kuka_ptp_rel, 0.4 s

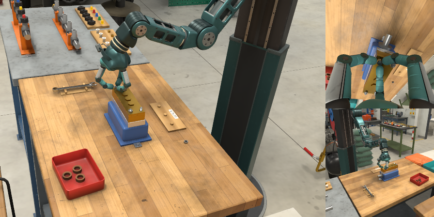R joints 27 31 81 -11 -76 -166, 530 -252 120, -6 1 -100, -74 67 5, 16, tips 0 -16 136, 14 8 136, -15 8 136. Torso joints 809. Base. Camera 1417 469 807, -72 -43 -55, -56 82 9

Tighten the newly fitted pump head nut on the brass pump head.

PTP_REL {A1 -0.61, A2 0.20, A3 -0.55, A4 -3.17, A5 -0.66, A6 5.00}
GRIP(7.2)
SET_thumb({thumb_x 0.0, thumb_y 4.5, thumb_z 0.0})
SET_index({index_x -4.1, index_y -2.3, index_z 0.2})
SET_middle({middle_x 3.3, middle_y -1.4, middle_z 0.2})
